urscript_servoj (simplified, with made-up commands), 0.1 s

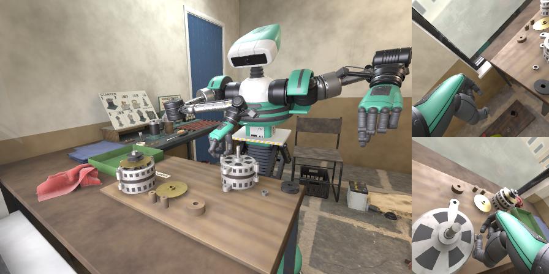R joints 86 22 -86 123 50 -116 120, 396 -10 97, -1 1 -100, 87 -49 -2, 8, tips 18 30 106, 18 63 108, 6 44 67, -10 42 59, -22 40 53. L joints 63 116 -47 123 108 -53 0, 399 417 221, 0 1 -100, -98 21 0, 19, tips 15 -23 124, 15 -71 125, 6 -44 74, -10 -40 66, -21 -39 60. Torso joints 227. Base. Camera 1018 360 371, -79 -56 -25, -57 82 -5
right: servoj([1.5041, 0.3795, -1.5005, 2.1382, 0.8642, -2.0299, 2.1026])
right: rq_move(233)
right: set_thumb([0.018, 0.030, 0.106])
right: set_index([0.018, 0.063, 0.108])
right: set_middle([0.006, 0.044, 0.067])
right: set_ring([-0.010, 0.042, 0.059])
right: set_little([-0.022, 0.040, 0.053])
left: servoj([1.0909, 2.0313, -0.8186, 2.1399, 1.8776, -0.9308, 0.0042])
left: rq_move(205)
left: set_thumb([0.015, -0.023, 0.124])
left: set_index([0.015, -0.071, 0.125])
left: set_middle([0.006, -0.044, 0.074])
left: set_ring([-0.010, -0.040, 0.066])
left: set_little([-0.021, -0.039, 0.060])
set_torso([0.227])
set_base([0.000, 0.000, 0.0000])

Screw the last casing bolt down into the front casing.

right: servoj([1.5180, 0.4015, -1.5124, 2.1594, 0.8577, -1.9885, 2.0546])
right: rq_move(236)
right: set_thumb([0.018, 0.031, 0.106])
right: set_index([0.017, 0.063, 0.108])
right: set_middle([0.006, 0.043, 0.073])
right: set_ring([-0.010, 0.041, 0.064])
right: set_little([-0.021, 0.039, 0.057])
left: rq_move(204)
left: set_ring([-0.010, -0.040, 0.065])
set_base([0.000, 0.000, -0.0002])
